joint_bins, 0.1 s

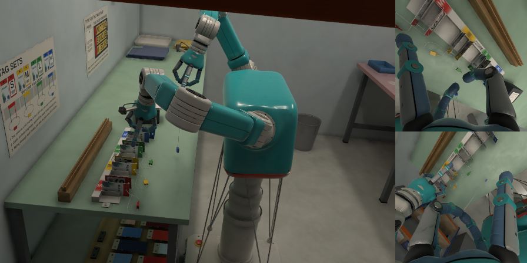R joints 152 32 -86 97 -52 72 93, 303 85 334, 33 18 -93, -94 0 -33, 0, tips 0 -6 111, 85 0 118, 0 6 111, -84 0 118. L joints 115 71 -89 119 -73 69 68, 435 178 186, 21 -17 -96, 98 -2 22, 13, tips 0 13 111, 95 0 109, 0 -14 111, -96 0 109. Torso joints 315. Base. Camera 228 1302 788, 0 -89 -46, -100 -5 8

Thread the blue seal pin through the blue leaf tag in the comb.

128 128 128 128 128 128 128 0 128 128 128 128 128 128 128 128 128 128 128 128 128 128 128 128 128 128 128 27 128 128 128 128 128 128 128 128 128 128 128 128 128 128 128 128
